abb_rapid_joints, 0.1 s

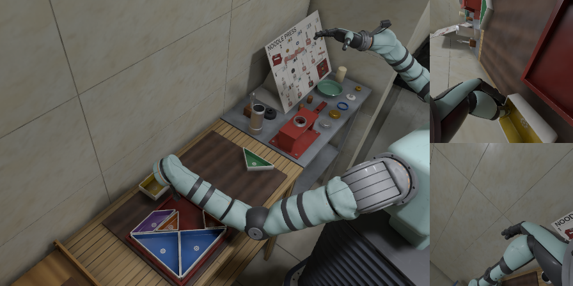R joints 50 47 -15 117 -103 42 -110, 492 -51 432, -20 98 6, 98 20 0, 81, tips 13 -10 103, 18 89 104, 3 90 105. L joints 33 35 32 71 77 -100 -75, 559 527 59, 43 37 -82, -41 89 19, 0, tips 12 -34 105, 18 -46 106, 3 -46 105. Torso joints 217. Base. Camera -125 819 1015, 55 -40 -73, -55 -83 4
T_ROB_R: MoveAbsJ [50.2,46.6,-14.9,116.7,-103.3,41.7,-110.4], vmax, fine, tool0;
T_ROB_R: g_MoveTo 80.6;
T_ROB_R: Set_thumb [12.6,-10.3,103.3];
T_ROB_R: Set_index [17.8,89.0,104.3];
T_ROB_R: Set_middle [3.4,89.6,105.3];
T_ROB_L: MoveAbsJ [32.8,34.8,32.0,71.0,76.9,-99.6,-74.8], vmax, fine, tool0;
T_ROB_L: g_MoveTo 0.0;
T_ROB_L: Set_thumb [12.5,-34.4,104.8];
T_ROB_L: Set_index [18.3,-45.7,105.9];
T_ROB_L: Set_middle [3.5,-45.9,104.9];
Set_torso [216.7];
Set_base [0.0,0.0,0.0];

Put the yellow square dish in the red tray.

T_ROB_R: MoveAbsJ [50.2,46.6,-14.9,116.8,-103.3,41.6,-110.4], vmax, fine, tool0;
T_ROB_L: MoveAbsJ [31.2,34.5,33.0,78.6,77.2,-104.0,-66.6], vmax, fine, tool0;
T_ROB_L: g_MoveTo 0.2;
T_ROB_L: Set_thumb [14.2,-49.7,98.9];
T_ROB_L: Set_index [17.1,-35.3,101.7];
T_ROB_L: Set_middle [3.6,-42.4,103.3];
Set_base [0.1,-0.1,0.0];
